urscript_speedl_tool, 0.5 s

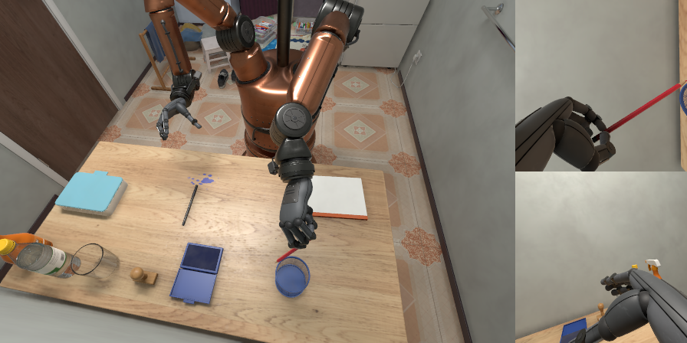R -238 483 477, 51 28 -81, -73 -36 -58, 81, tips 13 -10 103, 18 89 104, 3 90 105, -11 90 102. L 74 437 136, 50 68 -53, 51 26 82, 0, tips 15 -32 90, 16 -47 91, 5 -38 55, -8 -35 49. Camera 706, -4 83 56, 100 5 0

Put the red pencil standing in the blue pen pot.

speedl(in_tool([0.000, 0.000, 0.000, 0.00, 0.00, 0.00]), a=5) # right
rq_move(0) # right
set_thumb([0.000, 0.000, 0.000]) # right
set_index([0.000, 0.000, 0.000]) # right
set_middle([0.000, 0.000, 0.000]) # right
set_ring([0.000, 0.000, 0.000]) # right
speedl(in_tool([-0.018, -0.001, 0.018, 0.05, -0.08, 0.19]), a=5) # left
rq_move(255) # left
set_thumb([0.000, 0.000, 0.000]) # left
set_index([0.000, 0.000, 0.000]) # left
set_middle([0.000, 0.000, 0.000]) # left
set_ring([0.000, 0.000, 0.000]) # left
